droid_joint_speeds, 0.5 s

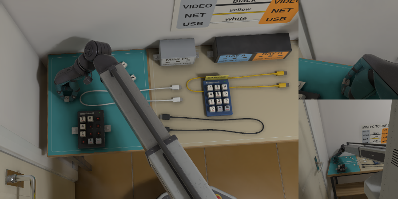R joints -11 76 274 49 -79 -52, 712 297 15, -48 24 -85, 45 89 0, 0, tips 16 34 121, 16 63 122, 6 33 79, -8 30 72, -17 31 63. Torso joints 653. Base. Camera 249 166 1340, 26 -10 -96, -34 -94 1

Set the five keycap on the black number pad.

[0.00, 0.05, -0.040, 0.02, 0.11, 0.15, 1.00, 0.000, 0.000, 0.000, 0.000, 0.000, 0.000, 0.000, 0.000, -0.003, 0.000, -0.001, -0.003, 0.000, 0.000, 0.000, 0.000, 0.000, 0.000, 0.000]
